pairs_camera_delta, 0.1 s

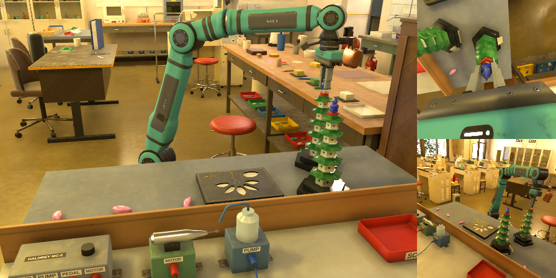R 409 -192 1311, 0 93 37, -20 -36 91, 22. Camera 619, 0 -93 -37

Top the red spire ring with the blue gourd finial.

position x=+0 y=+7 z=+2 rotation rx=+0.0 ry=+0.2 rz=+0.1 grip=-10
